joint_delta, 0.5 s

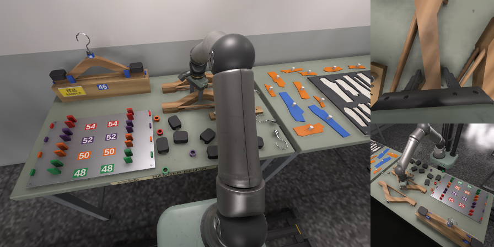R joints 4 43 2 81 -2 56 -119, 644 -24 33, 0 0 -100, 88 47 0, 54. Torso joints 422. Base. Camera 7 138 627, 61 -10 -79, -16 -99 0

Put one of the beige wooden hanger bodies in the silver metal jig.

R495486494498505513498471
